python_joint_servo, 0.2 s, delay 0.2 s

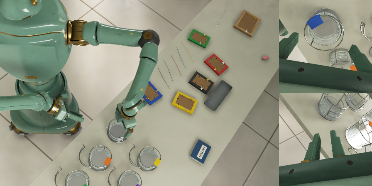R joints 77 0 -88 97 -146 45 -29, 398 253 91, 15 84 -53, 79 22 58, 22. L joints -20 108 21 104 133 -87 -26, 437 444 121, 2 -9 -100, 94 33 -1, 110. Torso joints 282. Camera 966 277 1436, -46 17 -87, 5 98 17
right.servo_j([1.344, -0.006, -1.542, 1.685, -2.547, 0.789, -0.503])
right.gripper.move(0.022)
left.servo_j([-0.354, 1.890, 0.363, 1.822, 2.319, -1.520, -0.452])
left.gripper.move(0.110)
torso.move(0.282)

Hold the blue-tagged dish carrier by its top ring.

right.servo_j([1.306, -0.012, -1.533, 1.678, -2.613, 0.785, -0.466])
left.servo_j([-0.372, 1.885, 0.371, 1.820, 2.308, -1.505, -0.488])
